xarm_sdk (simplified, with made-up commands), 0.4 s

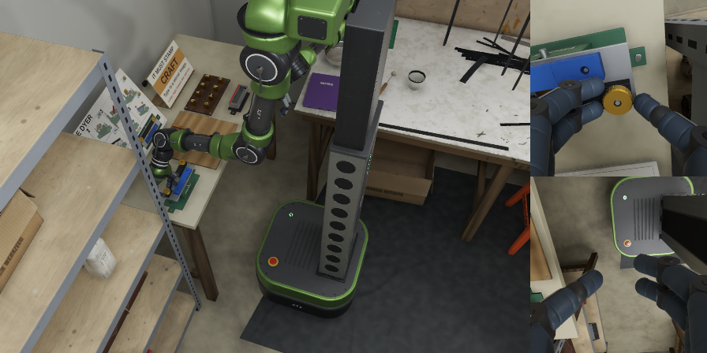R 195 -77 1051, 0 0 -100, -100 -1 0, 27, tips 0 -22 146, 12 21 147, -12 22 146. L 504 265 873, 0 -1 -100, 27 96 -1, 25, tips 0 22 145, 12 -21 147, -12 -21 147. Base. Camera -238 1089 2369, 23 -54 -81, -94 -34 -4
right.set_servo_cartesian([194.5, -77.1, 1050.8, 179.9, 0.1, -89.3])
right.set_gripper_position(181)
right.move_thumb(0.0, -22.5, 145.8)
right.move_index(11.5, 21.2, 146.6)
right.move_middle(-11.5, 21.6, 146.2)
left.set_servo_cartesian([504.0, 265.1, 873.1, -179.3, 0.3, 164.5])
left.set_gripper_position(171)
left.move_thumb(0.0, 21.8, 145.3)
left.move_index(11.5, -20.8, 147.2)
left.move_middle(-11.5, -20.7, 146.8)
base.move(0.0, 0.0, 0.0)

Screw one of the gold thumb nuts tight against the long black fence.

right.set_servo_cartesian([194.6, -77.0, 1050.9, 179.8, 0.1, -89.3])
right.move_thumb(0.0, -21.9, 145.2)
right.move_index(11.5, 20.8, 146.8)
right.move_middle(-11.5, 22.0, 146.3)
left.set_servo_cartesian([503.1, 265.0, 873.8, -180.0, 0.1, 223.2])
left.set_gripper_position(187)
left.move_thumb(0.0, 22.5, 144.6)
left.move_index(11.5, -22.8, 147.2)
left.move_middle(-11.5, -21.7, 146.8)
